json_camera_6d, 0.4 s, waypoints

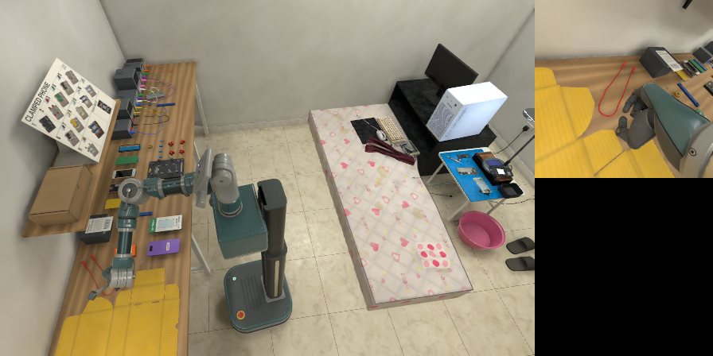R -655 459 1236, -14 72 68, -73 -54 42, 1, tips 18 35 106, 19 59 108, 6 43 74, -10 40 66, -21 39 60. Base. Camera 1305, -1 -60 -80
{"arm": {"position": [-0.655, 0.459, 1.236], "rotation": [-0.666, 0.442, -0.601, -0.733, -0.539, 0.415], "gripper": 0.001, "thumb": [0.018, 0.035, 0.106], "index": [0.019, 0.059, 0.108], "middle": [0.006, 0.043, 0.074], "ring": [-0.010, 0.040, 0.066], "little": [-0.021, 0.039, 0.060]}, "base": [0.000, 0.000, 0.000]}

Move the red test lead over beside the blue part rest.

{"arm": {"position": [-0.657, 0.474, 1.239], "rotation": [-0.654, 0.450, -0.608, -0.743, -0.530, 0.408], "gripper": 0.001, "thumb": [0.018, 0.035, 0.106], "index": [0.019, 0.059, 0.108], "middle": [0.006, 0.043, 0.074], "ring": [-0.010, 0.040, 0.066], "little": [-0.021, 0.039, 0.060]}, "base": [0.000, 0.000, 0.000]}
